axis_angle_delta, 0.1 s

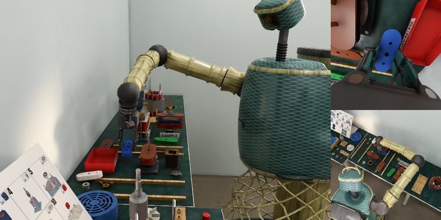R 701 33 69, 3 -13 -99, 99 -15 5, 42. Base. Camera 676 1158 534, -11 -96 -27, -99 11 2

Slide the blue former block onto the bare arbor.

position: 0.0 0.2 2.9; rotation: 1.00 0.04 0.00 0.5; gripper: 2.8
base: 0.0 0.0 0.0
